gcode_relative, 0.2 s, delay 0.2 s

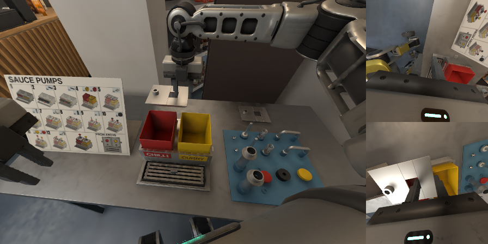R 479 -136 980, 0 -1 -100, -40 -92 1, 35. L 280 200 1032, 0 0 -100, 92 -38 0, 22. Base. Head -17 49. Camera 115 -23 1268, 63 -19 -75, -29 -96 0

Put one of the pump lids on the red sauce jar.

T1 G91 G1 X-3.5 Y16.6 Z12.2 A0.6 B0.2 C17.3 S0.0
